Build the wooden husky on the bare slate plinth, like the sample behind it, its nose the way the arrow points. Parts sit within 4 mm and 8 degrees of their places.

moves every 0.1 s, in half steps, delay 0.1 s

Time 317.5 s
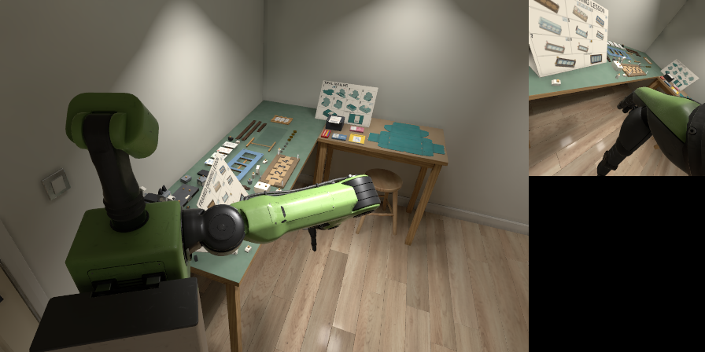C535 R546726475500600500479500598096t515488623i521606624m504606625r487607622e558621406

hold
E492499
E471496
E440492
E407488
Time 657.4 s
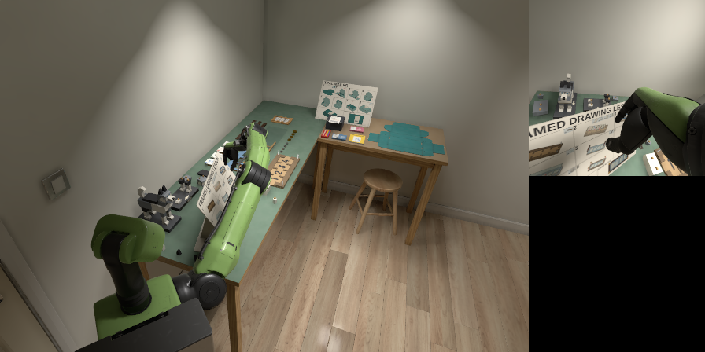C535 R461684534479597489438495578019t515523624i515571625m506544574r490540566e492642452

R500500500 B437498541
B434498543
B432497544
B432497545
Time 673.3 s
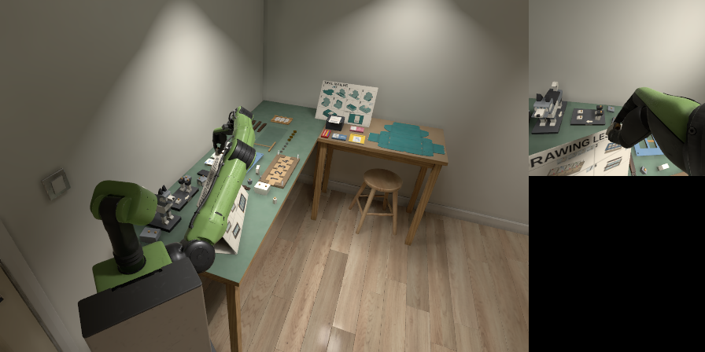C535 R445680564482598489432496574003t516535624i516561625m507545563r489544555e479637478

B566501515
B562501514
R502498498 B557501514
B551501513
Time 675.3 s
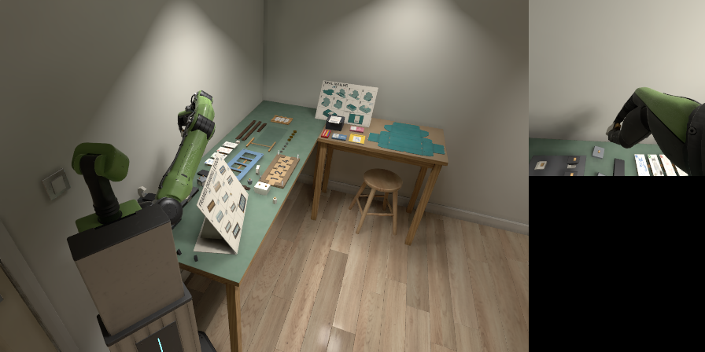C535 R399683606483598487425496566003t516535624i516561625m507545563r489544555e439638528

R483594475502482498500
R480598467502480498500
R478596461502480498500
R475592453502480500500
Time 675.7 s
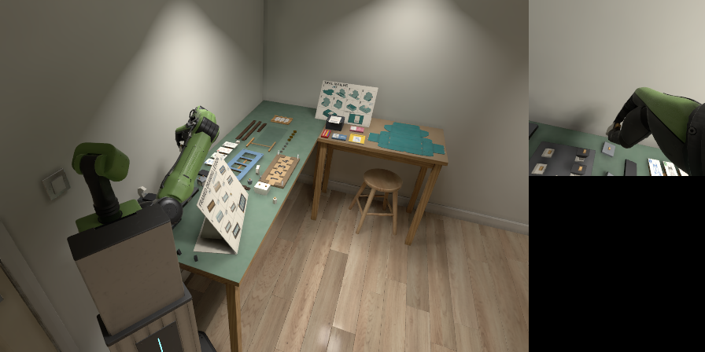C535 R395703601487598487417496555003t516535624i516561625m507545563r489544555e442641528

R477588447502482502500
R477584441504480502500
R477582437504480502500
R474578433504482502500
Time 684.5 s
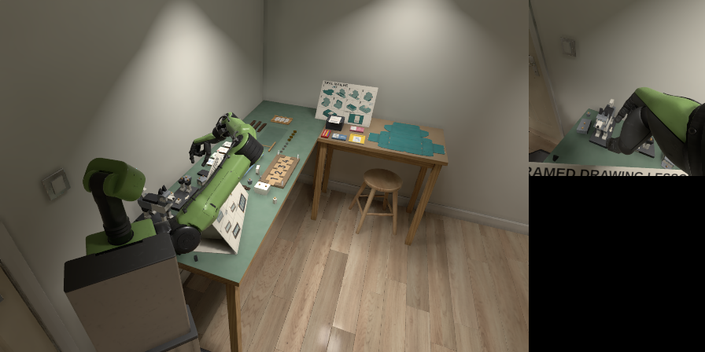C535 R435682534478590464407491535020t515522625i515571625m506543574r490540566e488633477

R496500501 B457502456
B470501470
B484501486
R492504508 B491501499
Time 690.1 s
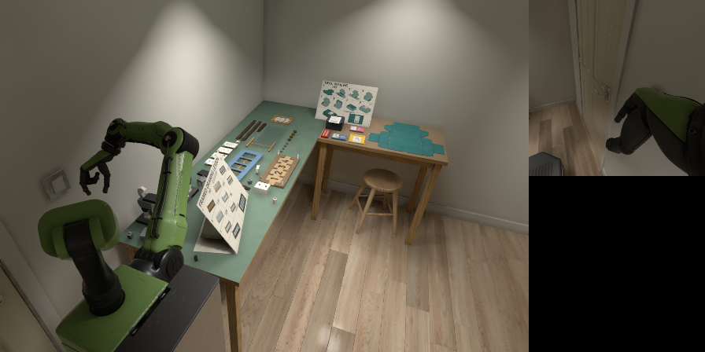C535 R358666463508591459408491463020t515522625i515571625m506543574r490540566e436618459

hold
hold
hold
hold
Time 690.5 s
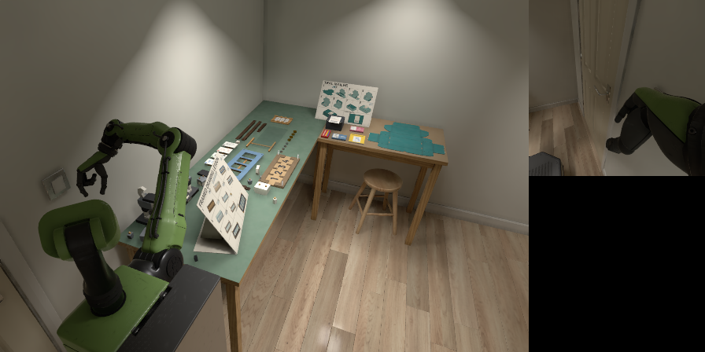C535 R357667463509591459408492462020t515522625i515571625m506543574r490540566e435618458

hold
hold
R494520520500504500500
R491540543500510500500
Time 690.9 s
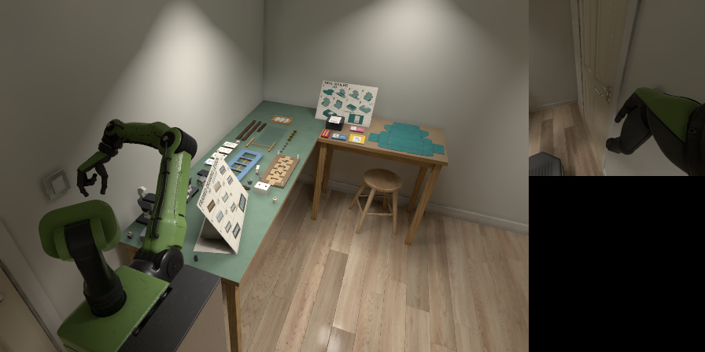C535 R357668464508591459408492463020t515522625i515571625m506543574r490540566e435619459

R491562563498516499500
R494576574500518500500
R499584574501520498500
R501586571504520497500
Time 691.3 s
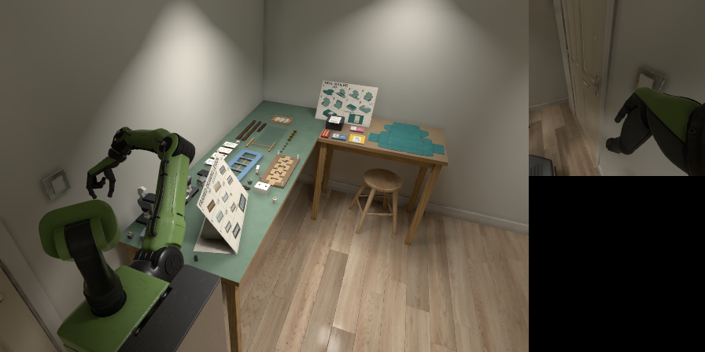C535 R356681477504590457404492473020t515522625i515571625m506543574r490540566e432625463

R504588564506520497500
R506594560507522495500
R504598552510522494500
R499602540513522493500
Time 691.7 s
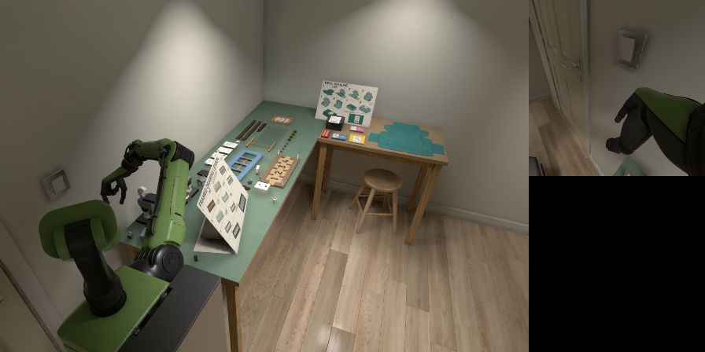C535 R357700490501592460401495488020t515522625i515571625m506543574r490540566e430635468

R490606522514524494500
R484608505516524495500
R481602490518522496500
R481596476519522494500
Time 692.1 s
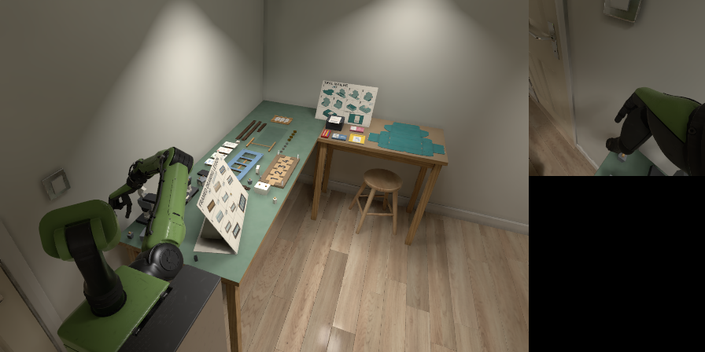C535 R355723494499595470400500504020t515522625i515571625m506543574r490540566e428642470

R485588469518522496500
R492582464518522496500
R501574464518520496500
R510564464519520499500
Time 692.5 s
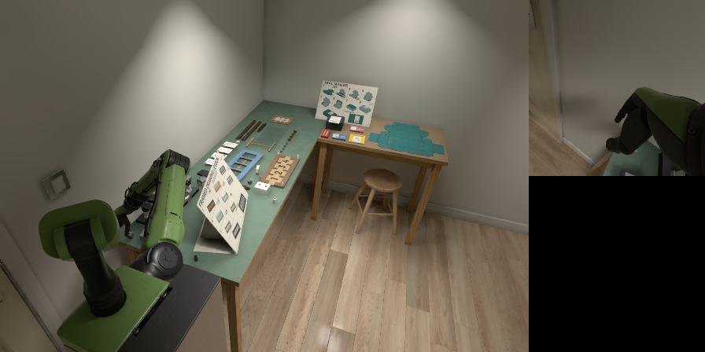C535 R353742488498598482402502520020t515522625i515571625m506543574r490540566e426644471

R515552467519522503500
R522538471520522506500
R522516485518524512500
R522496496516526520500
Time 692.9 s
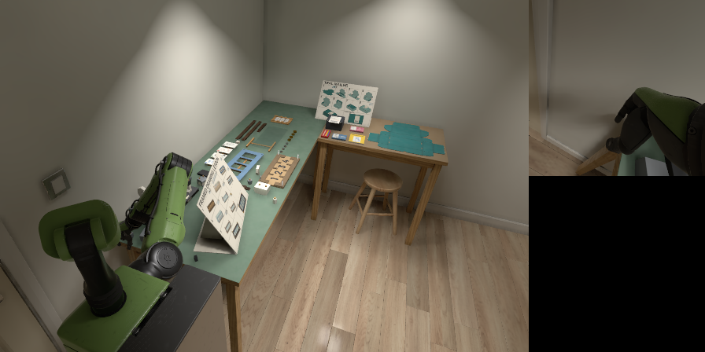C535 R356752482494600496406496535020t515522625i515571625m506543574r490540566e427648472

R518480505514526525500
R512472507510526528500
R505468507509526530500
R498468504507524529500
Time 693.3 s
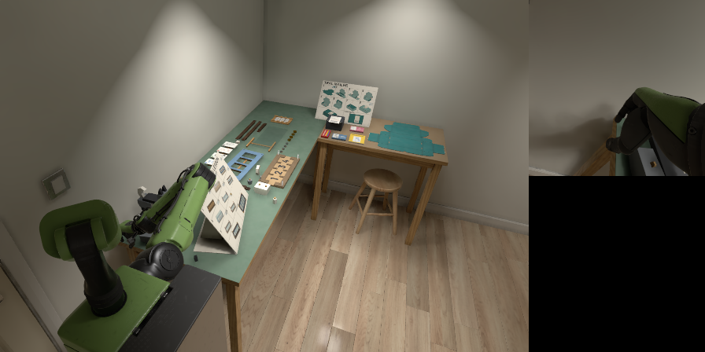C535 R359748483476597508418475551020t515522625i515571625m506543574r490540566e445658473

R490468506505522530500
R483474516502516526500
R489494546503500511500
R501510575505482491500
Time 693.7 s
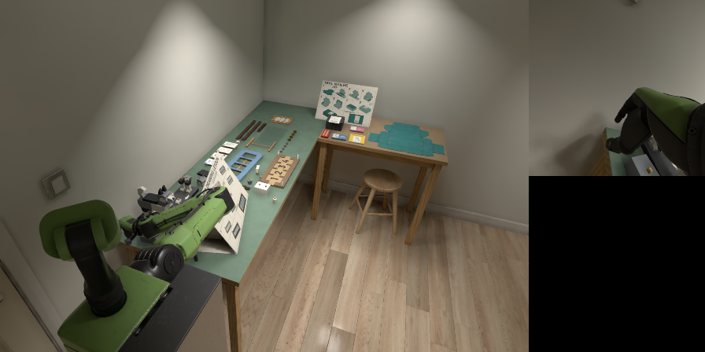C535 R356741486459590514431459560020t515522625i515571625m506543574r490540566e461679469

R508510582504474480500
R508502570503472474500
R501492557501472473500
R495486547499472472500
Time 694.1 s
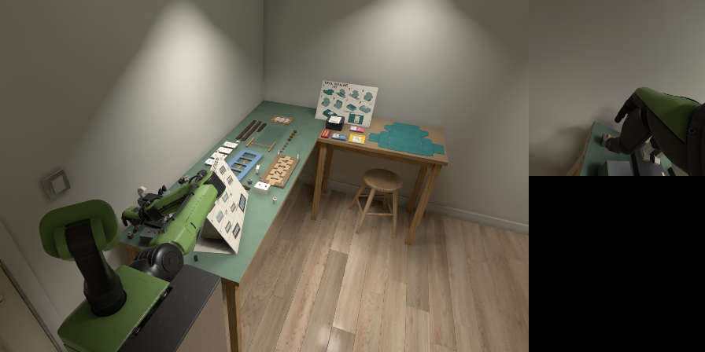C535 R358743502471595511416469545020t515522625i515571625m506543574r490540566e453666472

R487480536496474473500
R480476525495474472500
R472474514494474469500
R466474504494476469500
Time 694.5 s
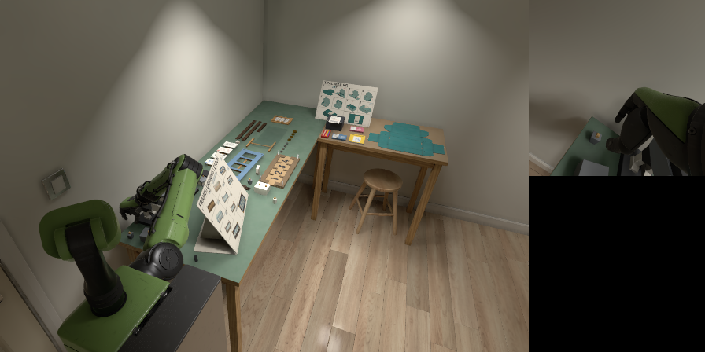C535 R355738509492600503404491525020t515522625i515571625m506543574r490540566e429647472

R470480497494482477500
R480486496497488485500
R490492497
hold
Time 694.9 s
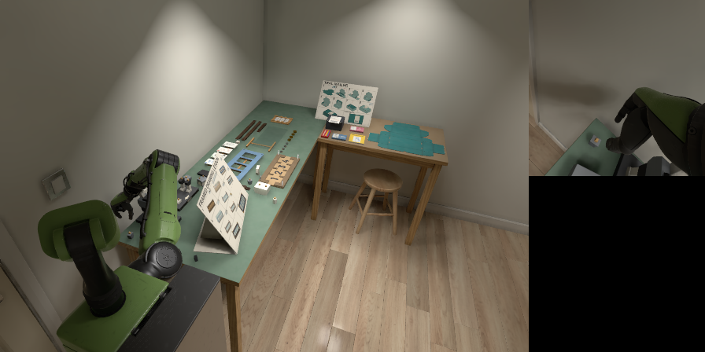C535 R350735509504600500401504516020t515522625i515571625m506543574r490540566e418643470

R500500500500500500500
hold
hold
R500510500e500510500
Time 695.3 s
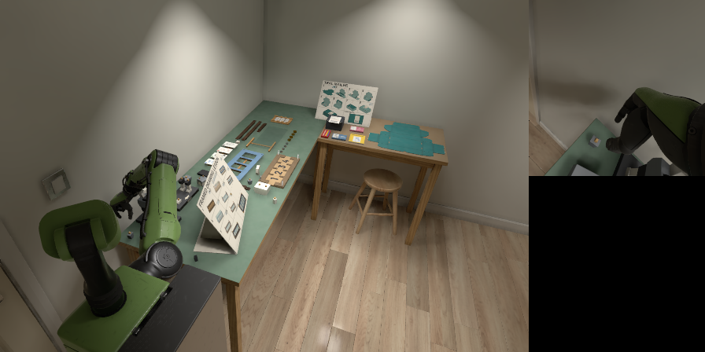C535 R350735509504600500401504516020t515522625i515571625m506543574r490540566e417643469

R500526500e500526500
R500542500e500540500
R499552502e497546501
R500554500e496548500
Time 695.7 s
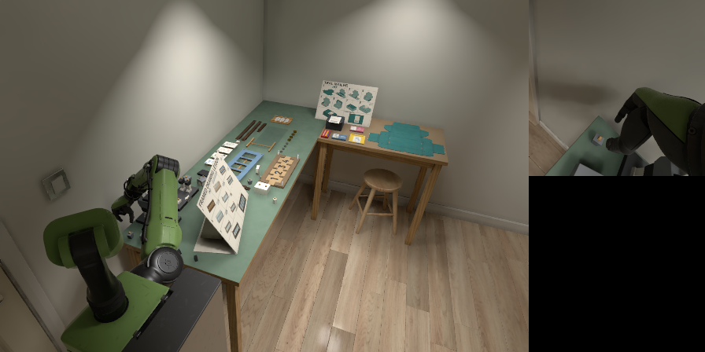C535 R350742508504600500401504516020t515522625i515571625m506543574r490540566e417648469

R498552499e497546501
R498542499e500544500
R499526502e503532499
hold
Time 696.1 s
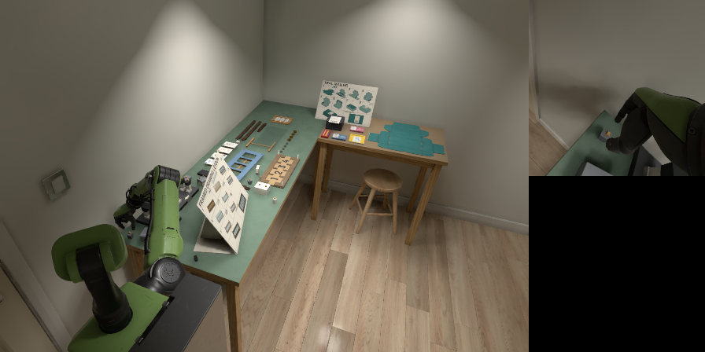C535 R350752508505600500401504516020t515522625i515571625m506543574r490540566e417658469

R500498500
hold
hold
hold
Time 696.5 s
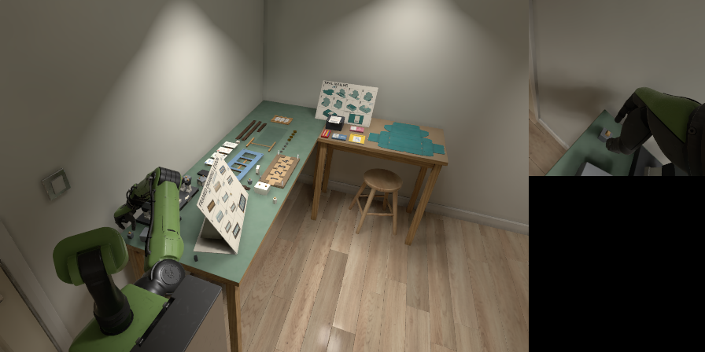C535 R350752509504600500401504516020t515522625i515571625m506543574r490540566e417660469

R501516498498506495500
R499530497499510493500
R497538496506506492500
R497538496512502495500
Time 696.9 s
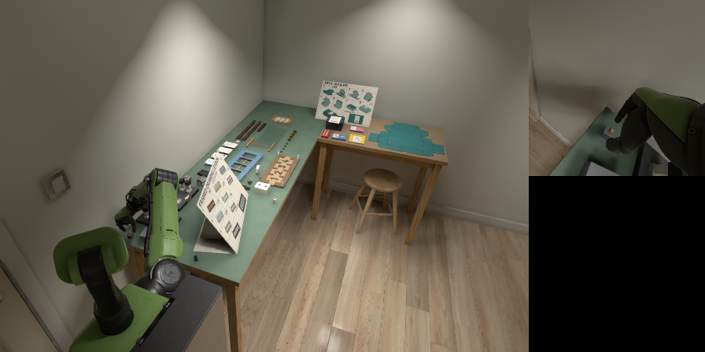C535 R350756508508600500402507520020t515522625i515571625m506543574r490540566e414661469

R499530497511502497500
R501516498
R501506498503500499500
hold
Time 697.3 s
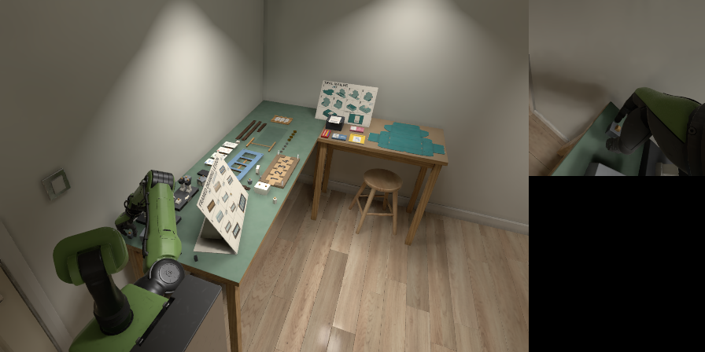C535 R350761508510599506403508521020t515522625i515571625m506543574r490540566e411662469

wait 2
Rt500506500i500495500
hold
Rt500506500i500495500
Rt500505500i500495500
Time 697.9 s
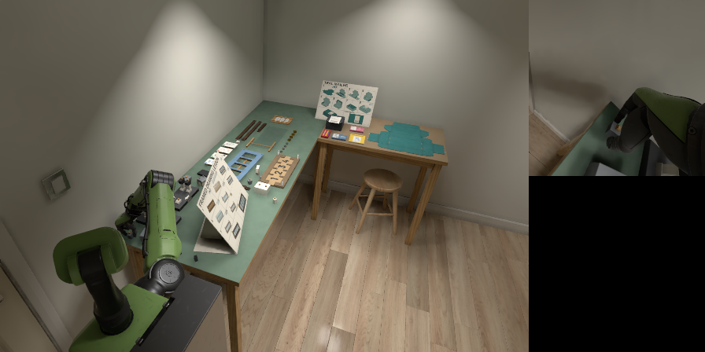C535 R350761508510599506403508521014t515526625i515568626m506543574r490540566e411662469

Rt500505500i500495500
Rt500504500i500495500
Rt500505500i500494500
Rt500502499i500497499
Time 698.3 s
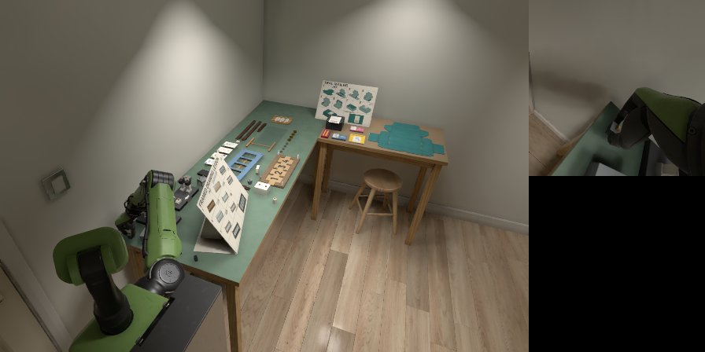C535 R350761508510599506403508521007t515531625i515563626m506543574r490540566e411662469

Rt501506498i501494498m500500499r500500499
Rt501510496i502490496m500500497r500500497
R500498500t501512496i502489496
R500496500500498500500m500500497r500500497
